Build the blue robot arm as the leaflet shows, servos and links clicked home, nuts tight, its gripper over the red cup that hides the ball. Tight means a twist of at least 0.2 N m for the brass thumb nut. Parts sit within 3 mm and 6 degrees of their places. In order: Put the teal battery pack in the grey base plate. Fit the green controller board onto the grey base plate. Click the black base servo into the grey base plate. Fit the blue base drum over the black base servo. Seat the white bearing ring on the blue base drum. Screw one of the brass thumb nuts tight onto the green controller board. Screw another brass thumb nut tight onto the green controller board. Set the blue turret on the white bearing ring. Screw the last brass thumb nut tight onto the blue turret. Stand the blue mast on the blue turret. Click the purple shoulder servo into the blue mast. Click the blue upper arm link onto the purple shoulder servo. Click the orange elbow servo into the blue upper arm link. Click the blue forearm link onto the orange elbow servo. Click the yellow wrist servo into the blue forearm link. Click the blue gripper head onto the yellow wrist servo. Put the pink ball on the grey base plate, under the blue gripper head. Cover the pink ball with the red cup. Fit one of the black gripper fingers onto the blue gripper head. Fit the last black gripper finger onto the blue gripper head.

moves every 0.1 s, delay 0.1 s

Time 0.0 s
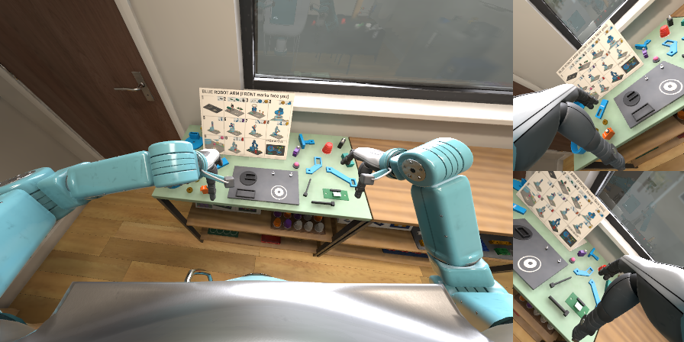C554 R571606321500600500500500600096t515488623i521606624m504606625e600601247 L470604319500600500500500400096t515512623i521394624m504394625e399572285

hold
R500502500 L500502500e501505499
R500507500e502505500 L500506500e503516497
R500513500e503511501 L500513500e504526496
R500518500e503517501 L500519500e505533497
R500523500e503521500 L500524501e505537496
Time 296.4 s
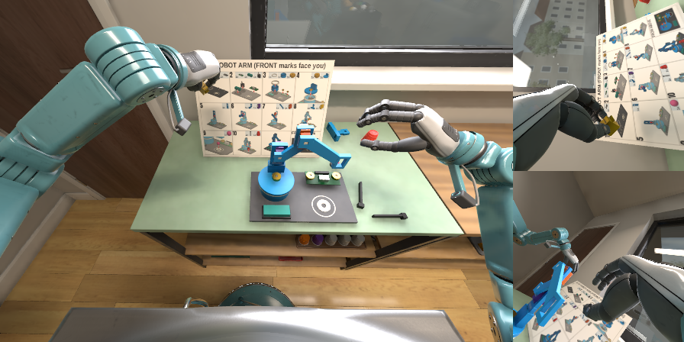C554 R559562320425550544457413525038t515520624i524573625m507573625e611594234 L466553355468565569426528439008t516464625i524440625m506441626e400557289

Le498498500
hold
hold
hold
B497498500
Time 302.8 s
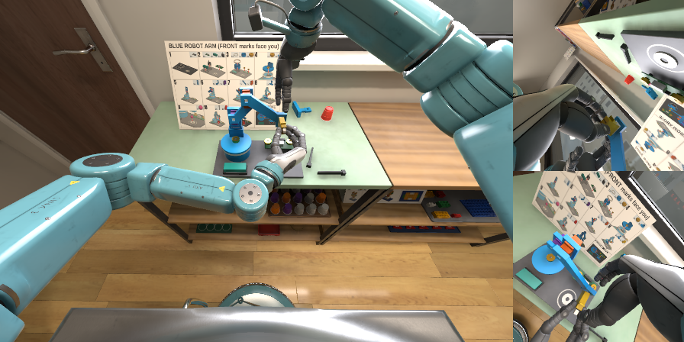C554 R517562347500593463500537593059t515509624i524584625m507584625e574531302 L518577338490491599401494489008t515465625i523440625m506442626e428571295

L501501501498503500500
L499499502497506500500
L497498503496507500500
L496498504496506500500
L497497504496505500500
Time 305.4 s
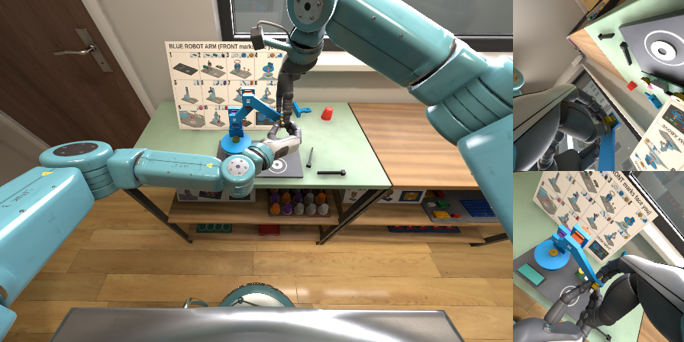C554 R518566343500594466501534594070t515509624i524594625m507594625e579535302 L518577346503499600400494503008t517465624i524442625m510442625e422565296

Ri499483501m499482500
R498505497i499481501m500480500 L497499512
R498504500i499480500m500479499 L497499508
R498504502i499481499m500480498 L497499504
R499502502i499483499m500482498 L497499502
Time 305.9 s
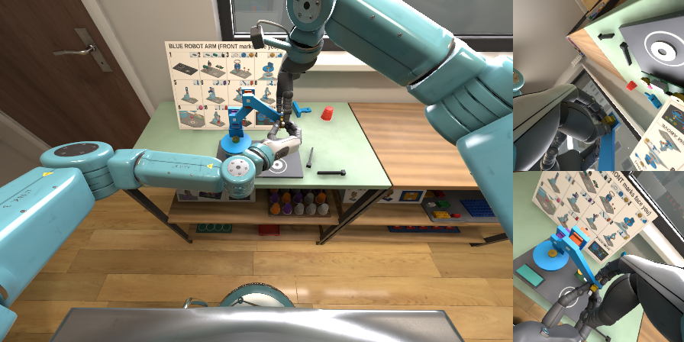C554 R518567344500594466501534594060t515509624i524584625m506584626e577535301 L518577345502498600400494502007t517464624i524442625m510442625e421565296

R499500503 L498500500
R499498504m499489498 L498500499
R499495503i500494499m499493498 L499500498
R500493502i501500500m499497498 L499500497
Ri501506500m500505500
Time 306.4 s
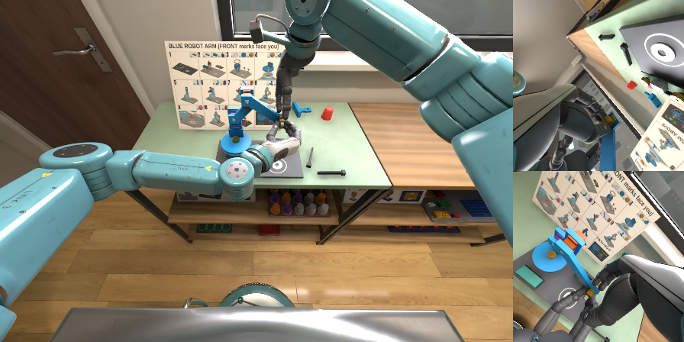C554 R517565346500593463500537593047t515509624i523572625m506572623e575533302 L517576344502498600400494502008t517465624i524441625m510442625e421565296

Ri500511501m501511502 L500501498
Ri500510501m501510502
Rm500507501
R500499500t500504500i500498500m500499500 Lt501474489i498510496m496513494
R500494500t500509500i500495500m500495500 Lt500491497i499504499m498504498
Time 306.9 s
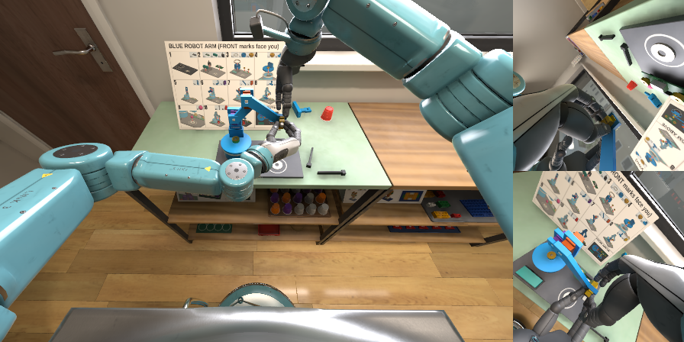C554 R518565346500593463500537593058t515510624i524583626m506583625e575533302 L517576344502498600400494502008t517465624i524441625m509442625e421565295

R500489500500501500500t500503500i500499500m500498500 L500501498499500501500t500501500i500499500m501500500
R500482500t500507499i500497499m500497499 Lt500501500i500499500m501499500
R500478501501500500500t500498500i500500499m500501500 L500500498500500500500t500501500i500498500m501498500
R503482503502499500500t500498500 L500500496t500501500i500498500
R508492506503498500500i500501500m500501500 L500500492t500505499i500494500m501493499
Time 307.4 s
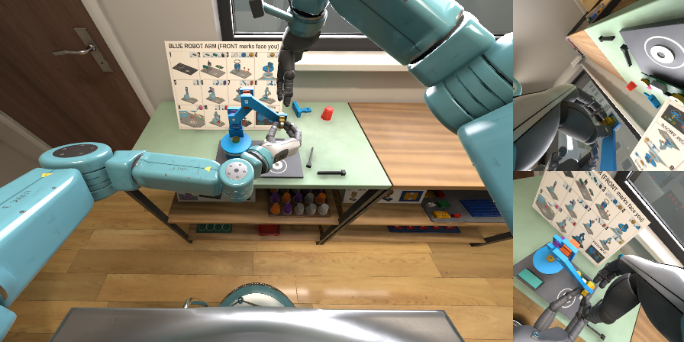C554 R518556347500594465500535594050t515515624i524579625m506580625e574528302 L517577343502499600400493502013t517467625i524439625m510440626e421565296

R515510511505497501500 L500500484t499508499i500492500m500491499
R520525516507497501500 L498500476499500499500t499506500i500495500m498494500e499504498
R524535520508496501500 L494496474495499497500i500499500e496501499
R526539521509496501500e527523493 L488489478489498495500m497500500
R524537519509496501500e526520491 L479479494481497491500t499500500m498500500
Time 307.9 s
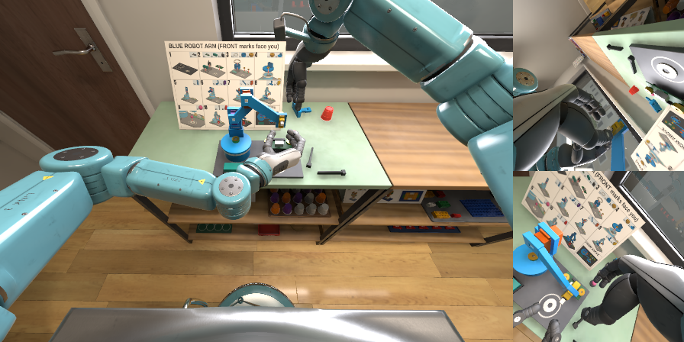C554 R529569356501597476494524597051t515514624i524580625m506580625e585537299 L515575332501506600400497501027t516475624i524432625m508432625e419566295

R521532517508496501500 L472471509475496487500
R519530516508497501500 L467466516472496485500
R520530516507497501500 L466463516471496485500
R520530515507497500500 L466462513473497485500
R520529515507497500500 L466463509475498485500
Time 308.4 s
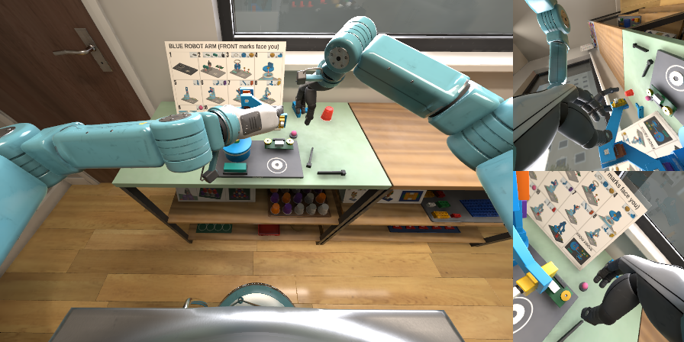C554 R539585365501599490487510599051t515514624i524580625m506580625e594546295 L498559338503552585403521490027t515474624i524433625m507432625e402550292

R517527514507497501500 L469468506478498486500
R515523512506498501500 L474474504482499488500
R510514507504499501500 L485485502489500493500
L495494500496500497500
L500500500
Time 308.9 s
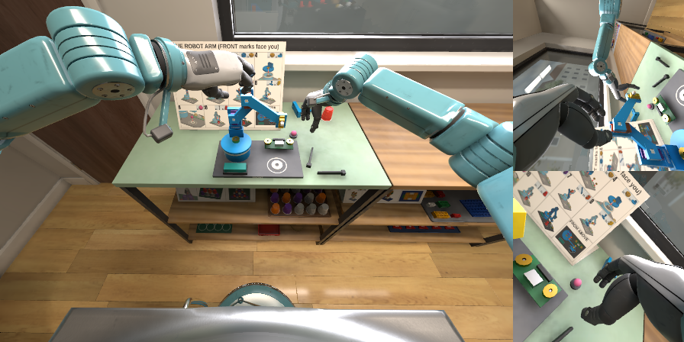C554 R546595370500600498484502599051t515514624i524580625m506580625e598552292 L488549339512571569408534482027t515474624i524433625m507432625e392542286

hold
hold
hold
B504500500
B516500500
R500501502 B531500500
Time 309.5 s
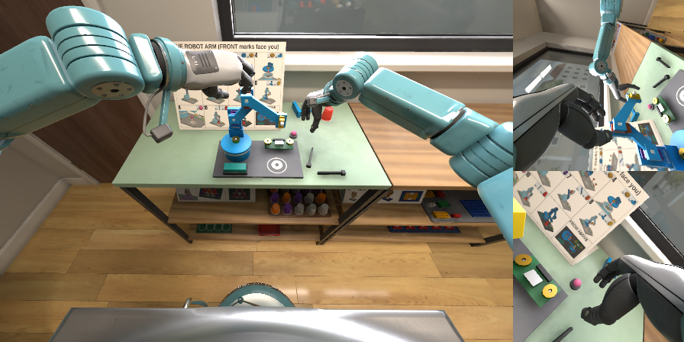C554 R546595371500600499484501599051t515514624i524580625m506580625e598552294 L488549339512571570408534482027t515474624i524433625m507432625e392542288

L500502504499500500500 B544500499
B552500499
B555499500
B551499500
B542500499
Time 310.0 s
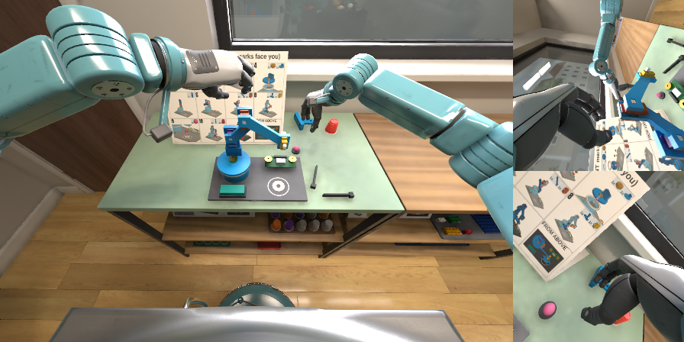C554 R546595371500600498484502599051t515514624i524580625m506580625e598552295 L488549339512571569408534481027t515474624i524433625m507432625e392542288

L500499498 B529500499
B513500500
hold
hold
hold
